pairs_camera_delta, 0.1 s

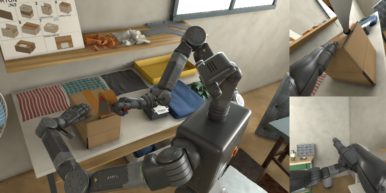R -103 92 918, -52 79 -33, -72 -61 -33, 0, tips 67 94 80, 22 40 72, 5 39 70, -11 41 71, -29 52 83. L -326 143 1210, 11 48 87, -42 82 -39, 29, tips 54 -104 75, 26 -143 97, 4 -153 102, -18 -146 96, -40 -123 85. Base. Camera 1805, 10 -80 -60

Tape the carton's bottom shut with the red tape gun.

R: position x=-6 y=-4 z=+4 rotation rx=+0.6 ry=-0.4 rz=-0.5 thumb thumb_x=-2 thumb_y=+2 thumb_z=+0 index index_x=+0 index_y=+1 index_z=-4 middle middle_x=+0 middle_y=+2 middle_z=-5 ring ring_x=+0 ring_y=+0 ring_z=-3 little little_x=+0 little_y=-1 little_z=-2 | L: position x=-9 y=+0 z=+4 rotation rx=-0.2 ry=-0.9 rz=-0.1 grip=-1 thumb thumb_x=+1 thumb_y=+0 thumb_z=+0 index index_x=+1 index_y=+0 index_z=+1 middle middle_x=+1 middle_y=+3 middle_z=+4 ring ring_x=+0 ring_y=-1 ring_z=-1 little little_x=+0 little_y=+1 little_z=+1 | base forward=-11 left=+5 turn_left=-0.7
